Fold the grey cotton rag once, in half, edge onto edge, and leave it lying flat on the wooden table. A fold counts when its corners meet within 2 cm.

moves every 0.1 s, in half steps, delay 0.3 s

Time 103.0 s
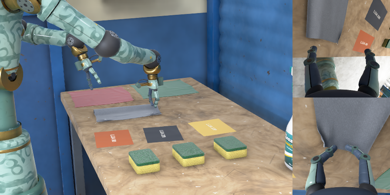C516 R502632682501600500456500590014t500487596i500512597e465565635 L451607668537589474540459418083t500549596i500450597e377560703

hold
R499502492
R500508485
R505508481
R508502477
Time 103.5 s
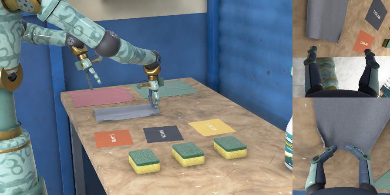C516 R503632681501600500456500590014t500487596i500512597e465565635 L451607668537589474540459418083t500549596i500450597e377560703

R509500475
R509500475
R508500477
R505502481
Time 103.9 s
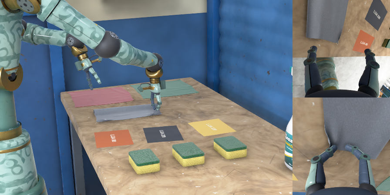C516 R505634677501600500456500590014t500487596i500512597e466565634 L451607668537589474540459418083t500549596i500450597e377560703

R501506487
R499508492
R498508494
R498506496
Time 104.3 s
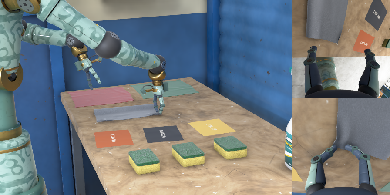C516 R507635673501600500456500590014t500487596i500512597e466566631 L451607668537589474540459418083t500549596i500450597e377560703

hold
R497504497
hold
hold
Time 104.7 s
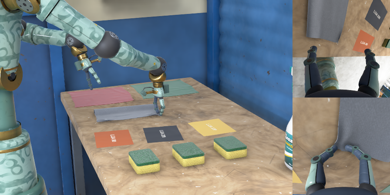C516 R507636673501600501456500590013t500488596i500512596e466565632 L451607668537589474540459418083t500549596i500450597e377560703

Rt500504500i500497501
hold
Rt500504500i500497501
Rt500504500i500497501
Rt500504500i500497501
Rt500504500i500497501
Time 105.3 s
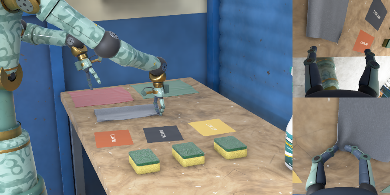C516 R507636673501600501456500590009t500491596i500510596e466565633 L451607668537589474540459418083t500549596i500450597e377560702

Rt500504500i500497501
Rt500504500i500502501
hold
Rt500504498i500494498
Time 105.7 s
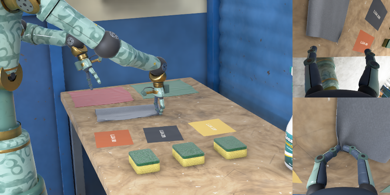C516 R507636673501600501456500590001t500495597i500507596e466565633 L451607668537589474540459418083t500549596i500450597e377560702

Rt500508496i500487495
Rt500510494i500483492
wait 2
R495498498i500485494
R496492500t500509495i500486494
R499490503i500487494
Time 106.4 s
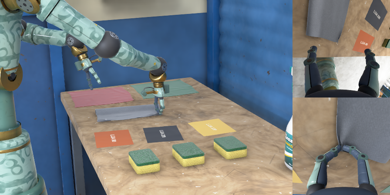C516 R507636673501600501456500590000t500496596i500507596e466565633 L451607668537589474540459418083t500549596i500450597e377560702

R502490504
R499492503t500509496i500488495
R496494502
hold
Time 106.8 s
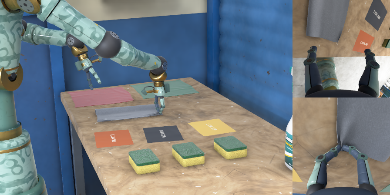C516 R508635673501600500456500590000t500496596i500507596e466565632 L451607668537589474540459418083t500549596i500450597e377560703

hold
R497494497t500508496i500489495
R497492497t500496502i500500501
R497490497t500473505i500524505
R497486497t500459501i500540501
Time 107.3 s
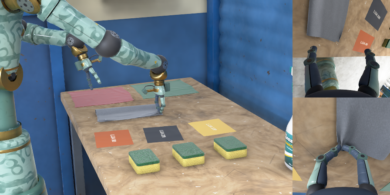C516 R508635674501600500456500590000t500496596i500507596e466565633 L451607668537589474540459418083t500549596i500450597e377560703

R496482500t500464498i500539499
R496480500t500477495
R497474499
R496466500i500504498
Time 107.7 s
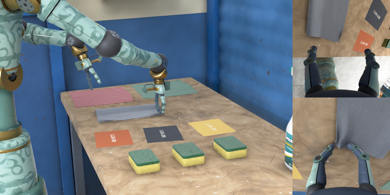C516 R508633674501600500456500590040t500473601i500524601e467565632 L451607668537589474540459418083t500549596i500450597e377560703

R493454503
R490442508
R485438521
R481438532
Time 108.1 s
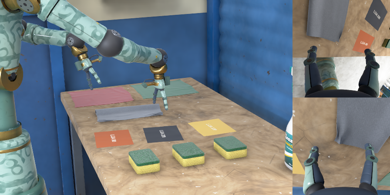C516 R508628674501600500456500590083t500451597i500549597e468564628 L451607668537589474540459418083t500549596i500450597e377560703

R478444535
R478452535
R481462527
R487474516
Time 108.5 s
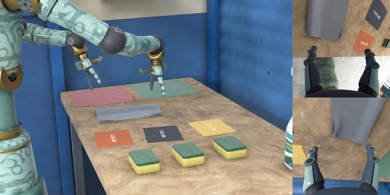C516 R505614679501600500456500590083t500450596i500549597e471560627 L451607668537589474540459418083t500549596i500450597e377560703

R492486508
hold
hold
hold
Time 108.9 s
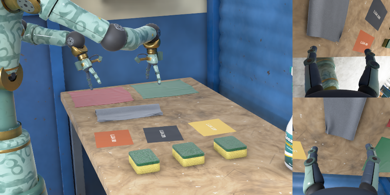C516 R502608684501600500456500590083t500450596i500549597e471559629 L451607668537589474540459418083t500549596i500450597e377560703

hold
hold
hold
hold
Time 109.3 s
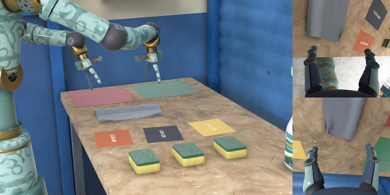C516 R502607685501600500456500590083t500450596i500549597e471559629 L451607668537589474540459418083t500549596i500450597e377560703

hold
hold
hold
hold
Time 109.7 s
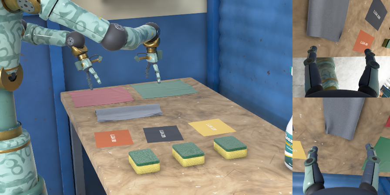C516 R502607685501600500456500590083t500450596i500549597e471559629 L451607668537589474540459418083t500549596i500450597e377560703

done
